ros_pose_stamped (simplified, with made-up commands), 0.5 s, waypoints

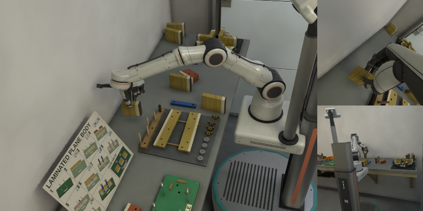R 718 173 987, 0 0 -100, 18 -98 0, 21, tips 21 45 176, 34 88 178, 9 88 177, -14 58 85, -30 57 77. Base. Camera 55 1338 2164, 30 -67 -68, -94 -32 -9
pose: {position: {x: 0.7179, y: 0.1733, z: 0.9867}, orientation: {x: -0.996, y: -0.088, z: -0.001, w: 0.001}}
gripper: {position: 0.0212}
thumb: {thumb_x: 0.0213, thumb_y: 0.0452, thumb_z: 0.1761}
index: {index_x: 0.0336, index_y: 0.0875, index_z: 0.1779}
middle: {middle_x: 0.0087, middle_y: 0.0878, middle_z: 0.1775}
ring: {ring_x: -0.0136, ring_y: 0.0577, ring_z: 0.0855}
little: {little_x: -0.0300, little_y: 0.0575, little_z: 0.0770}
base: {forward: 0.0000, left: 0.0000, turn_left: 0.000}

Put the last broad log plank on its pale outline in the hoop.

pose: {position: {x: 0.6741, y: 0.0910, z: 1.0557}, orientation: {x: -0.997, y: -0.077, z: 0.000, w: 0.000}}
gripper: {position: 0.0065}
thumb: {thumb_x: 0.0233, thumb_y: 0.0591, thumb_z: 0.1722}
index: {index_x: 0.0326, index_y: 0.0807, index_z: 0.1760}
middle: {middle_x: 0.0081, middle_y: 0.0812, middle_z: 0.1746}
ring: {ring_x: -0.0145, ring_y: 0.0588, ring_z: 0.0808}
little: {little_x: -0.0302, little_y: 0.0587, little_z: 0.0734}
base: {forward: 0.0001, left: 0.0000, turn_left: 0.000}
